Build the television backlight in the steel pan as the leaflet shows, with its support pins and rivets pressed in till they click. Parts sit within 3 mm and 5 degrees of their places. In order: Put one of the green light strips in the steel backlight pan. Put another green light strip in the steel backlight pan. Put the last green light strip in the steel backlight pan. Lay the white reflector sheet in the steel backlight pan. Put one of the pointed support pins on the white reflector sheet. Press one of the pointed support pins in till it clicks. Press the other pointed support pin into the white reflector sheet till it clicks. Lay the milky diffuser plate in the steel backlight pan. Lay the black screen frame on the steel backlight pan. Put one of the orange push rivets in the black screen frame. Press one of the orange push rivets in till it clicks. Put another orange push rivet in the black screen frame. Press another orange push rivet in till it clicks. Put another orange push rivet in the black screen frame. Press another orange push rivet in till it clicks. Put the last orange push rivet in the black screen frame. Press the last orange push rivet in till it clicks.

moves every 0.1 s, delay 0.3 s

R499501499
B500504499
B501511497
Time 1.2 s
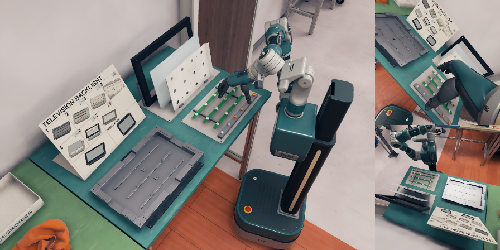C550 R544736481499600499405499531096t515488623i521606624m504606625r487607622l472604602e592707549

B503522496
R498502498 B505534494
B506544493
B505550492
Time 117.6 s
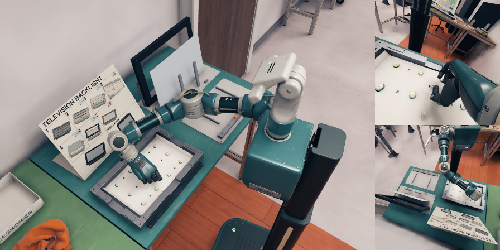C550 R463789425520597513570494429011t518529606i518566607m506544574r490540566l479539560e504735472

R501500498501488498500
R501500498501488498500
R501500498501489499500
R501501498501490499500e495492486
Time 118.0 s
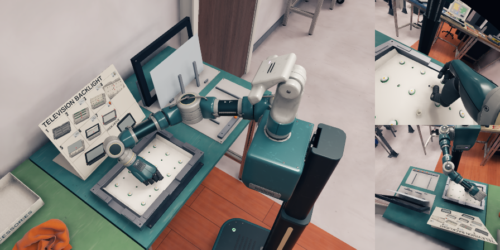C550 R463789425521596518581493442011t518529606i518566607m506544574r490540566l479539560e501734465

R501500498501491499500
R501500499501494499500
hold
hold
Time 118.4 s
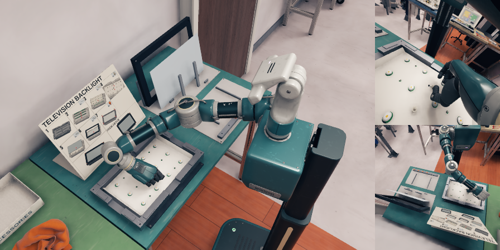C550 R463789424519596522589492455011t518529606i518566607m506544574r490540566l479539560e499733459

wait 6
R502508501
R502516502
R501519501500501500500e500505494
R501516500
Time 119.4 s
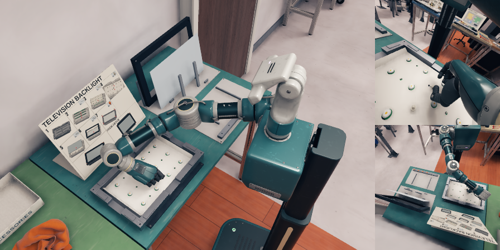C550 R463789424519595523591492459011t518529606i518566607m506544574r490540566l479539560e499732457

R501512499
R501511499
R501507499
hold
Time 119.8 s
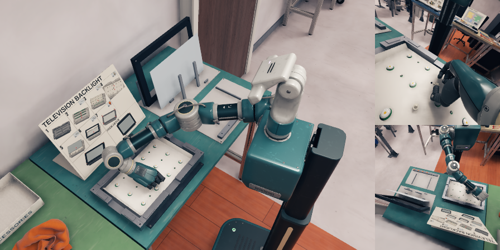C550 R463795425520595523590492458011t518529606i518566607m506544574r490540566l479539560e499734455

hold
Rt499502500i500498500
Rt499505500i500495500
Rt499504501
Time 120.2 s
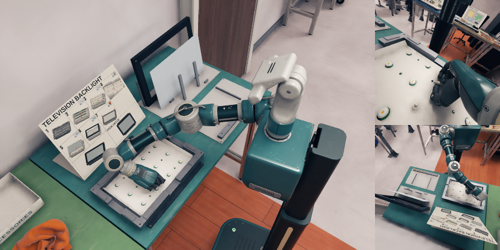C550 R463798425519595523590492458011t518529606i518566607m506544574r490540566l479539560e499735454

Ri501495500
Rt500501501i501495500
Rt500501501i501495500
Rt499502500i500495500
Rt500499500i500499499
